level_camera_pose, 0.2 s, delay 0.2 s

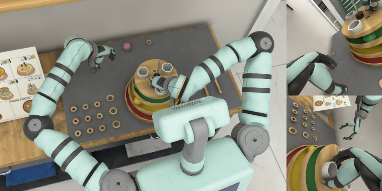R 116 1030 545, 18 96 23, -80 1 59, 39, tips 12 13 105, 20 64 105, 5 65 106. L -99 1042 664, 0 100 0, -71 0 -70, 53, tips 13 -6 105, 20 -72 106, 5 -71 105. Base. Camera 1226, 4 89 45, 100 -5 0
R529757386518596523420501559039t500500500i500500500m500500500 L475761416500600500429500430053t500500500i500500500m500500500 B500500500

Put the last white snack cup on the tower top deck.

R529753387518596523420501559046t500496500i500503500m500503500 Lm500501500
